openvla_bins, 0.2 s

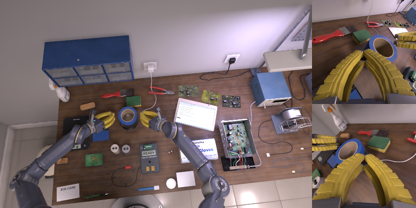R -83 66 1270, -74 -31 60, 68 -34 65, 0. L -259 68 1268, 61 -38 69, 79 27 -55, 0. Camera 1312, 0 -38 -93

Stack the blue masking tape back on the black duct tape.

124 134 149 128 128 128 0 131 134 148 128 128 128 0
